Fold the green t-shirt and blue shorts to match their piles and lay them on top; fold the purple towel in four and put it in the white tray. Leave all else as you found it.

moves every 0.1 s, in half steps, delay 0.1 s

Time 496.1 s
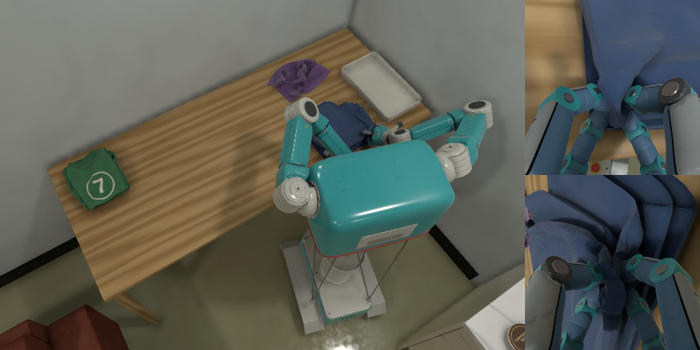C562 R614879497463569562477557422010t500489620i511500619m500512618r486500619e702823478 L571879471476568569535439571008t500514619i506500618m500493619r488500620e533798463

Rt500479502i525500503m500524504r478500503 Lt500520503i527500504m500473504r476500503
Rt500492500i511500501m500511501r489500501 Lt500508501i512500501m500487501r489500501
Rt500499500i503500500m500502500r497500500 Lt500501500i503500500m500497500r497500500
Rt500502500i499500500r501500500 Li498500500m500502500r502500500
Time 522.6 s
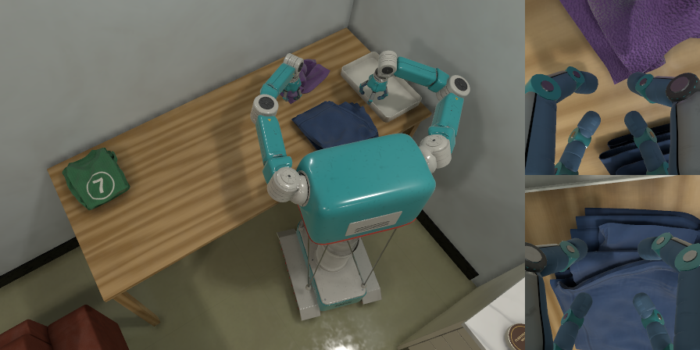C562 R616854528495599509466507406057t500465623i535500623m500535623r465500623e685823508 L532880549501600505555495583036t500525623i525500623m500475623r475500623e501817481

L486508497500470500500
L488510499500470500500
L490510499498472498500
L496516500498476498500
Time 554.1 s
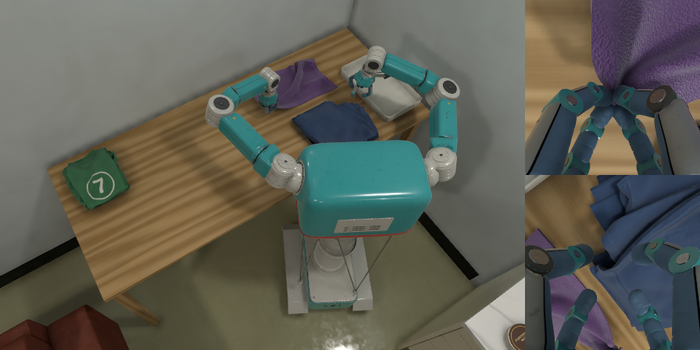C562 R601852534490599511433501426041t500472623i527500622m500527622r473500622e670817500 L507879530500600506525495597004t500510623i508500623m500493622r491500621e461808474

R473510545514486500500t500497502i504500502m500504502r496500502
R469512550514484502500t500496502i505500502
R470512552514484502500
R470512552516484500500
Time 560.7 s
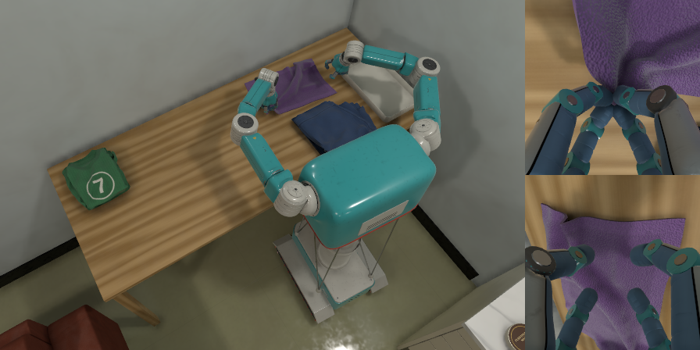C562 R581862570478590537463528411042t500472623i527500623m500528623r473500623e661822531 L507879531500600506525494597003t500510623i508500623m500493622r491500621e483815459

R497514501490496492500
R500522500483496488500 L501496496
R501526503479496487500 L503496497
R498532506476494484500
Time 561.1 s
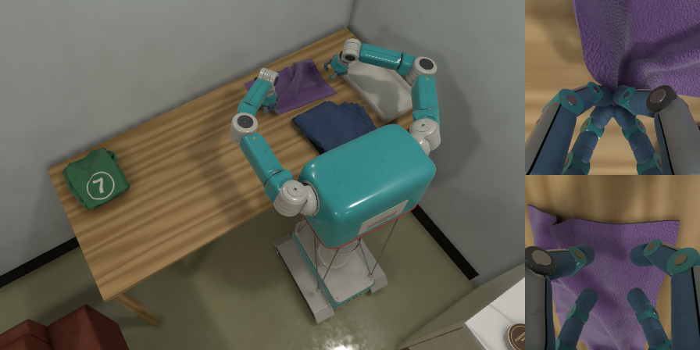C562 R581865571482594530466523409042t500472623i527500623m500528623r473500623e657823531 L507879531500600506525494597003t500510623i508500623m500493622r491500621e483815459

R498532506476494484500
R499532504478494484500
R499530502479496487500
R499522502483496488500
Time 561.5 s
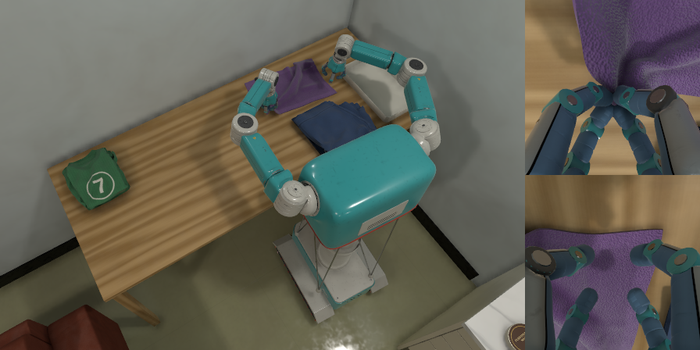C562 R581873572493599512472510404042t500472623i527500623m500528623r473500623e648824532 L507879530500600506525494597003t500510623i508500623m500493622r491500621e483815459

R499512502488498492500
R500504500
hold
hold
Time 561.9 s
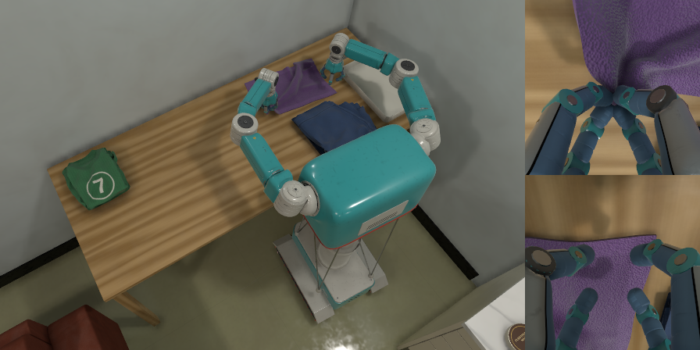C562 R580876572499600502474502403042t500472623i527500623m500528623r473500623e642825532 L507879530500600506525494597003t500510623i508500623m500493622r491500621e483815459

R501498496500504500500t500502500i499500500m500498500r502500500
R500500494500508500500t500504499i496500499m500495499r505500499
R499500491500514500500t500509497i488500496m500488496r512500496
R497502491500520500500t500503499i497500499m500496499r504500499
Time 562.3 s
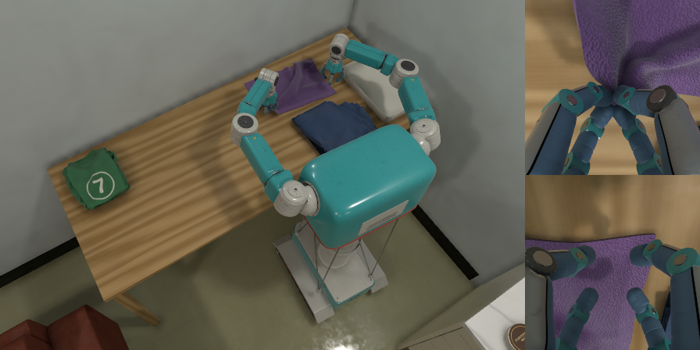C562 R580877572499600502471502404039t500474623i527500623m500526623r474500623e642826532 L507879531500600506525494597003t500510623i508500623m500493622r491500621e483815459

R496504488500526500500t500498501i502500501m500503501r497500501
R496506486498530499500
R497508489498532499500m500504501
R497510489500532500500
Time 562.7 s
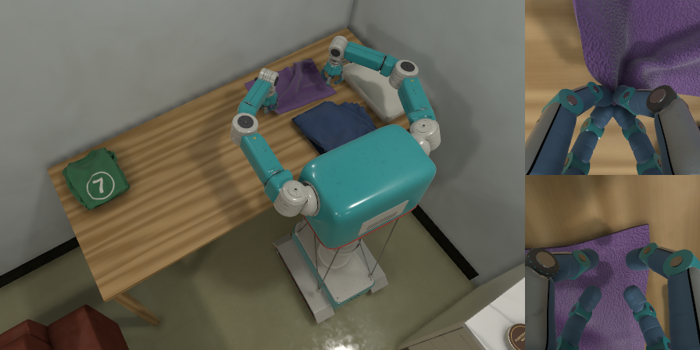C562 R580878569499600502454501411035t500476623i524500622m500524623r476500623e642827531 L507879531500600506525494597003t500510623i508500623m500493622r491500621e483815459

R497512489500534500500
R499512491498534499500
R498514493497532501500
R499514496497532501500
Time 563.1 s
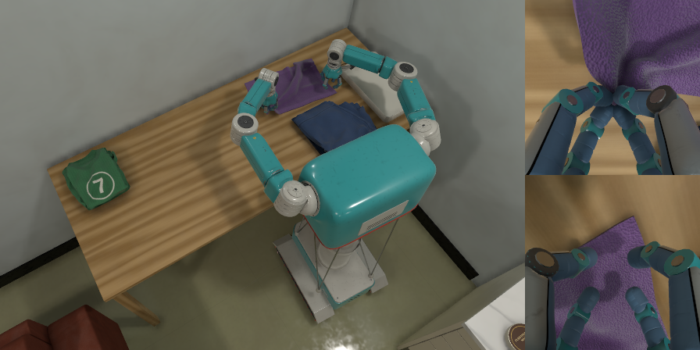C562 R579882568500600501433501425037t500475623i525500623m500525623r475500623e641829531 L507879530500600506525494597003t500510623i508500623m500493622r491500621e483815459

R501516498500524500500
R501518498500512500500
R501520498500506500500
R501520498500504500500
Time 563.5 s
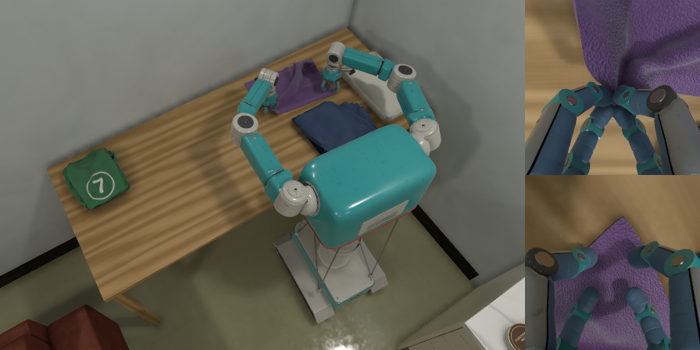C562 R579886567500600500422500438037t500475623i525500623m500525623r475500623e641832531 L507879530500600506525494597003t500510623i508500623m500493622r491500621e483815459

R501518498
R501514498500502500500e498502499
R501510498
R503506499500502500500
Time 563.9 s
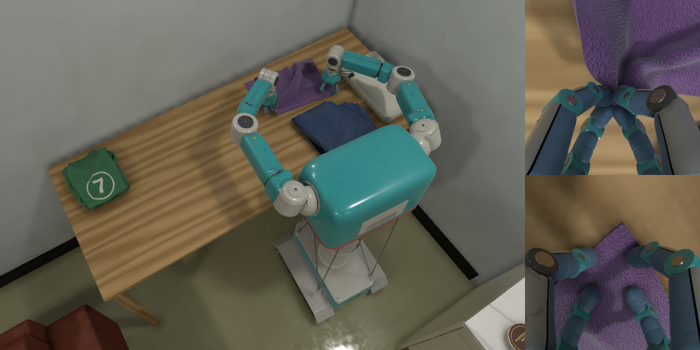C562 R579890567500600500420500440037t500475623i525500623m500525623r475500623e640834530 L507879531500600506525494597003t500510623i508500623m500493622r491500621e483815459

hold
R503506499
Ri500500501
hold
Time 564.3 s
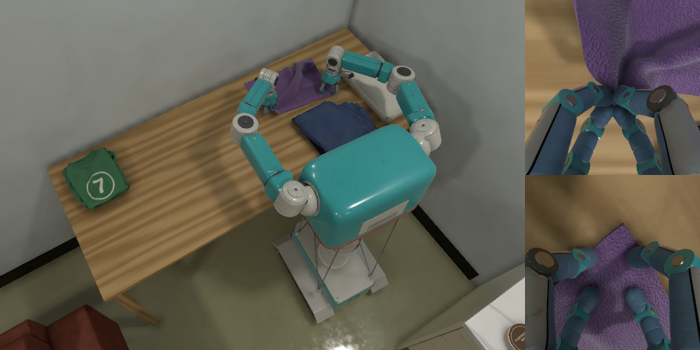C562 R579890567500600500420500441037t500475623i525500623m500525623r475500623e640833530 L507879530500600506525494597003t500510623i508500623m500493622r491500621e483815459

Rt500504500i497500500m500497500r504500500
R503504499t500505500i495500500m500496500
R503502499t500505500i495500500r505500500
Rt500505500i495500500m500496500r505500500
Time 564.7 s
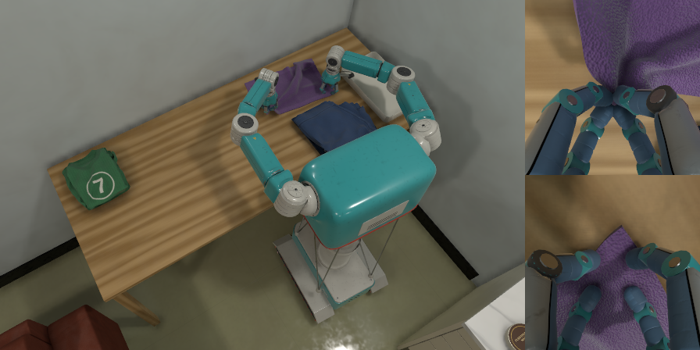C562 R579890567500600500420500441031t500479623i522500623m500523623r477500623e640833530 L507879530500600506525494597003t500510623i508500623m500493622r491500621e483815459

Rt500505500i495500500m500496500r505500500
Rt500505500i495500500m500496500r505500500
Rt500505500i495500500m500496500r505500500
Rt500505500i495500500m500496500r505500500
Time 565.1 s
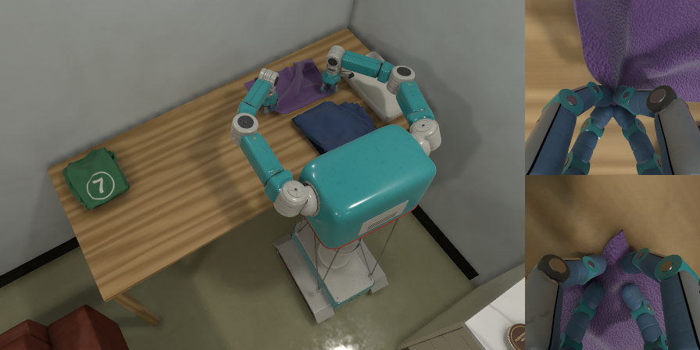C562 R579890567500600500420500441022t500484623i517500623m500519623r482500623e641833530 L507879530500600506525494597003t500510623i508500623m500493622r491500621e483815459

Rt500505500i495500500m500496500r505500500
Rt500505500i495500500m500495500r505500500
Rt500505500i494500500m500495500r505500500
Rt500506500i494500500m500495500r506500500
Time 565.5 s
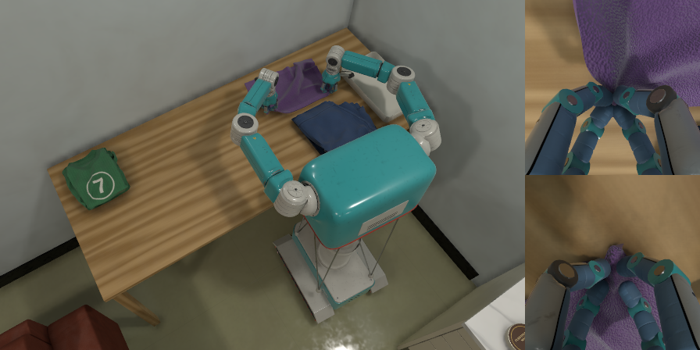C562 R579890567500600500420500441014t500489624i513500624m500516623r487500623e641833530 L507879530500600506525494597003t500510623i508500623m500493622r491500621e483815459

Rt500501499i493500499m500494500r506500500
R501506498i497500498m500493499r507500499
Rm500493499r508500499
Rt500502499r504500499
Rt500515492i477500487m500479487r522500486
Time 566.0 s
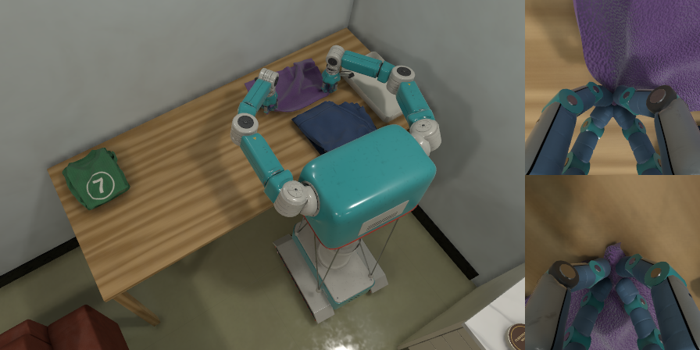C562 R578890567500600500419500441011t500489624i512500624m500513625r491500625e640833530 L507879530500600506525494597003t500510623i508500623m500493622r491500621e483815459

Rt500527481i462500469m500464469r536500467
Rt500533470i456500452m500457452r543500449
Rm500458454r542500451
Rt500532471i457500453
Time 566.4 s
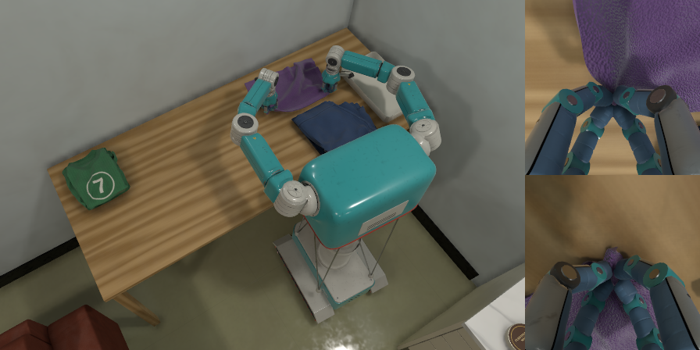C562 R578890567500600500420500441006t500491623i510500623m500511623r493500623e640833530 L507879530500600506525494597003t500510623i508500623m500493622r491500621e483815459

Rt500531472i458500454m500459455r541500452
hold
hold
R503498499
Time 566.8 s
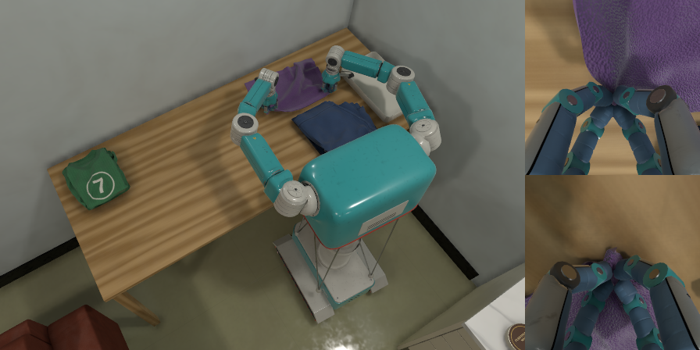C562 R578890567500600500420500441006t500491623i510500623m500511623r493500623e640833530 L507879530500600506525494597003t500510623i508500623m500493622r491500621e483815459

R503490499502498501500
R501478498
R499466497504498501500
R496460499504498501500
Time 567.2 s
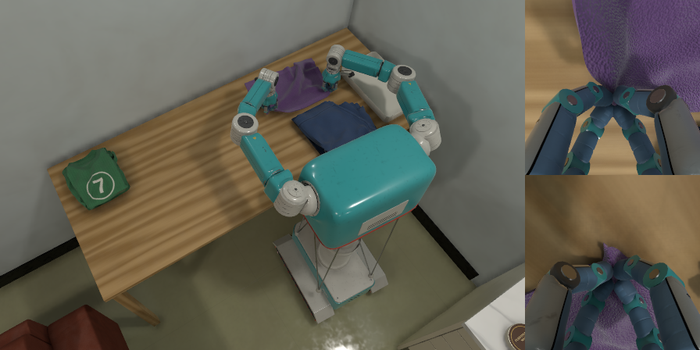C562 R578888567499600501420500440006t500492623i509500623m500510623r493500623e641833530 L507879531500600506525494597003t500510623i508500623m500493622r491500621e483815459

R496460499504496501500
R496462499
R498464499502498501500
R498470499502498501500
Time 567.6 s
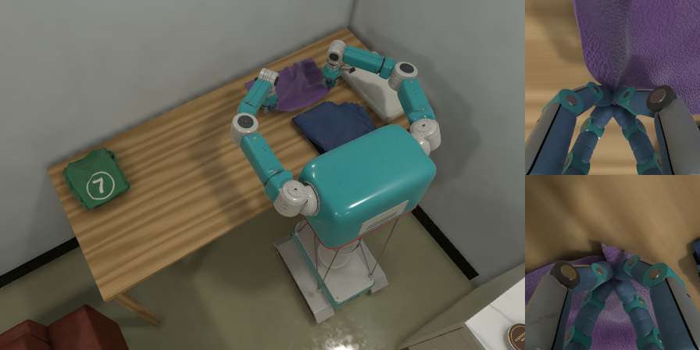C562 R577880567499600503421501438006t500492623i509500623m500510623r493500623e642829531 L507879531500600506525494597003t500510623i508500623m500493622r491500621e483815459

R498480499501498503500
R501488498
R501494498
hold
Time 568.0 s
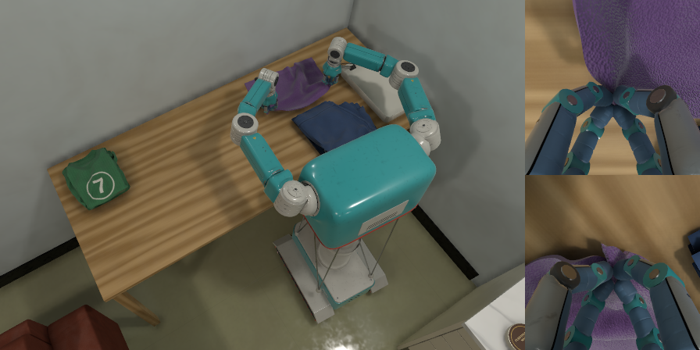C562 R577876567497600504422500437006t500492623i509500623m500510623r493500623e642827531 L507879531500600506525494597003t500510623i508500623m500493622r491500621e483815459

hold
hold
R499492497502500501500 L499492497
R496486499 L497486497502500501500
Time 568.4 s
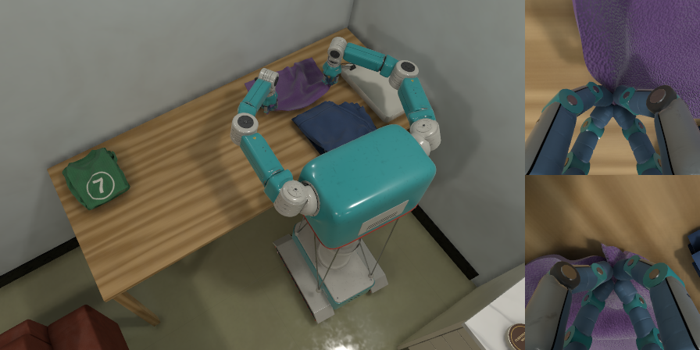C562 R577876567497600504422500438006t500492623i509500623m500510623r493500623e642827531 L507879530500600506525494597003t500510623i508500623m500493622r491500621e483815459

R494480498504500501500 L493478496504500501500
R491476497503500503500 L491474495504500501500
R489470496503500503500 L489468494504500501500
R487466496505500504500 L487462494506500502500
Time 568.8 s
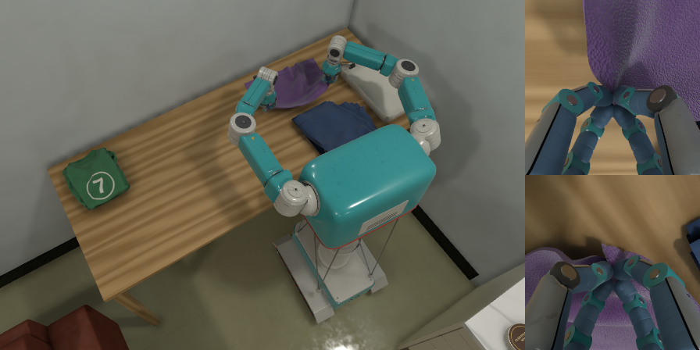C562 R575873567496600506422501438006t500492623i509500623m500510623r493500623e642826532 L505875530499600508525492596003t500510623i508500623m500493622r491500621e481813458

R485462493505500504500 L484456492505500504500
R484456492504500506500 L482452490507500504500
R480450491506500506500 L478446489508500503500
R478446489508500507500 L475444486508500503500
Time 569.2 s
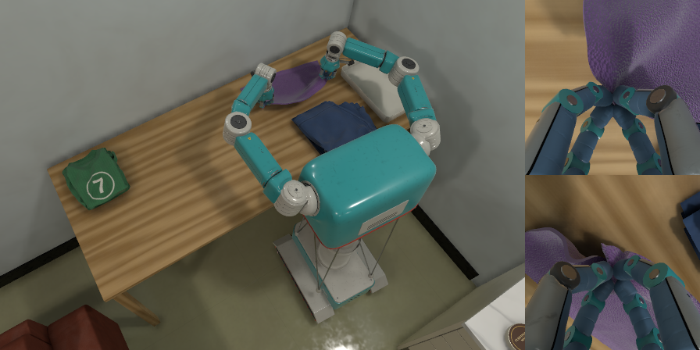C562 R572864566492599510422500438006t500492623i509500623m500510623r493500623e641823532 L502866529497599513526488596004t500510623i508500623m500493622r491500621e477808455

R475442486508500507500 L473438485509500505500
R475440486508500507500e492470499 L474436483509500505500
R474440483508500507500e490470499 L474436483509500503500
R474440483506500508500e485472499 L472438482509500503500
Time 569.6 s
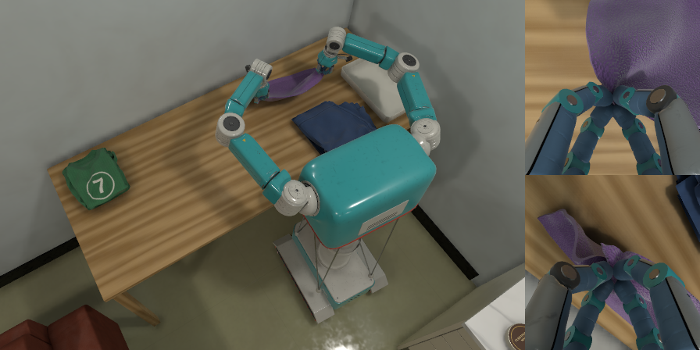C562 R566852564487598516422500438006t500492623i509500623m500510623r493500623e639817532 L496853526494598519526483595003t500509623i508500623m500493622r491500621e471801449

R473440480504500508500e482472498 L473438480509502505500
R473440480504502506500 L473436480507502504500
R473434479503504505500 L471432480505502504500
R473430474501504504500 L470430477503504503500
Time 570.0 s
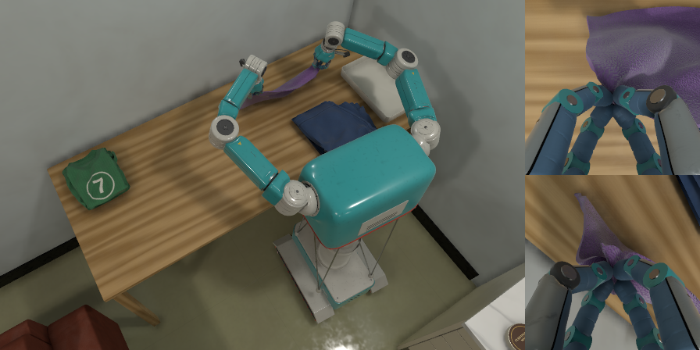C562 R560840560483597519421498438005t500492623i509500623m500510623r493500623e635811531 L489840522491596525527478594003t500510623i508500623m500493622r491500621e467795442

R474428470501504504500 L470428475503504503500
R473428468501504504500 L468428475503504503500
R473430468501504504500 L469432473505504504500
R473434466501504504500 L469434473505504504500
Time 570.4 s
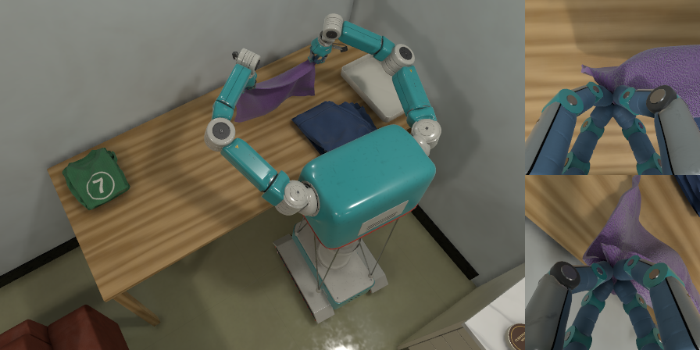C562 R554825554480596520420496441005t500492623i509500623m500510623r493500623e629803529 L482825517490596528531477592003t500510623i508500623m500493622r491500621e464789436

R476440465501504504500 L469442473503504503500
R477450463501506504500 L471450474503504505500
R478462463499506504500 L473462474503504503500
R479474461497504503500e485472489 L475472473499504502500
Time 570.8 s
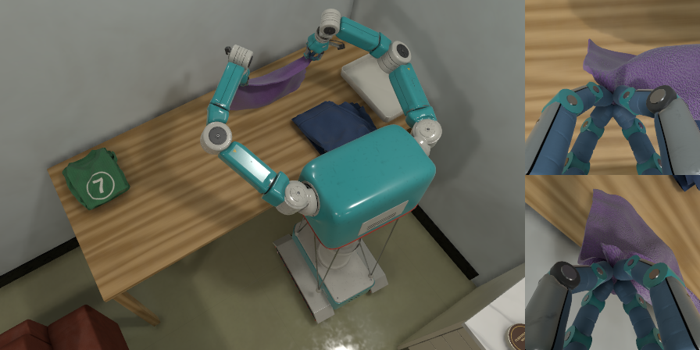C562 R548814547478595521418493444005t500492623i509500623m500510623r493500623e623796526 L476814512488594531534475591003t500509623i508500623m500493622r491500621e462784430

R482482460490506499500e486466485 L475482473491508495500
R486486460482506492500e475466479 L479486474482510490500
R488490454478506491500e471470480 L480492472477510486500
R489490450478508491500e477474480 L482492471475510486500
